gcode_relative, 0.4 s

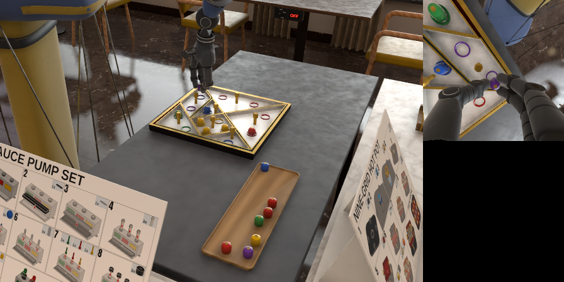R 497 -58 66, -8 17 -98, -45 87 19, 12, tips 0 -18 176, 15 15 178, -15 17 178. Base. Camera 589 -1496 737, -3 85 -53, 100 5 2

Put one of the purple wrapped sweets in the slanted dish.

G91 G1 X-0.2 Y-0.3 Z-1.7 A0.0 B0.0 C0.0 S0.0
